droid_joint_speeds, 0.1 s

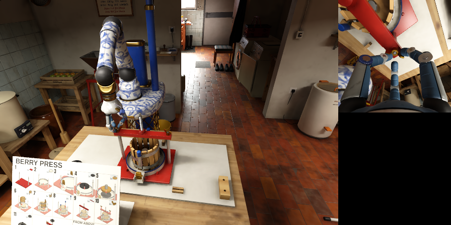R joints -9 23 2 101 -1 56 78, 505 81 1035, -1 0 -100, 38 -92 0, 22, tips 0 -14 144, 24 9 147, -15 9 146. Torso joints 581. Base. Camera 1189 452 1545, -84 -14 -52, -14 99 -3

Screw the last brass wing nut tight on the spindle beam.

[0.01, -0.10, 0.01, -0.15, 0.01, 0.28, -0.09, 0.84, 0.000, 0.000, 0.000, 0.000, 0.000, 0.000, 0.000, 0.000, 0.000, 0.000, 0.000, 0.000, 0.00]
